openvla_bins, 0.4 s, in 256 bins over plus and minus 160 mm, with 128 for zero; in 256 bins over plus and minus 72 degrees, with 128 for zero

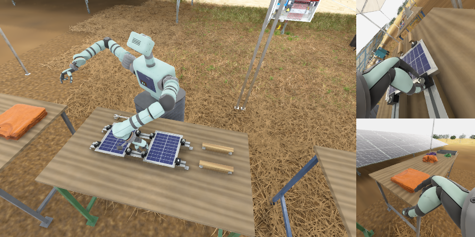R -859 -281 1369, 2 100 0, -100 2 -5, 35, tips 13 7 105, 13 71 105, 5 36 62. L -208 196 1058, 2 72 70, -100 3 -1, 12, tips 13 -22 104, 13 -56 105, 5 -37 62. Base. Camera 966, 3 -72 -70

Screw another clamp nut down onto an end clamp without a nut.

128 128 128 128 128 128 110 128 128 128 128 128 128 128 128 128 128 128 128 131 73 74 36 128 128 128 128 128 128 128 128 128 128 128 128
